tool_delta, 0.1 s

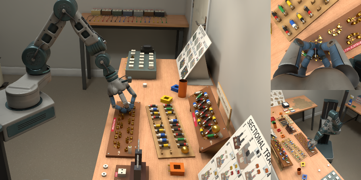R -26 753 1349, 46 87 -19, -88 41 -23, 16, tips 0 -15 154, 11 0 152, 0 21 156, -21 0 156. Base. Camera 794, 1 44 90, 100 -1 0

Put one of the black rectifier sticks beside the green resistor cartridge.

R503493488490503494502t500499500i500500500m500501500r499500500 B500500500
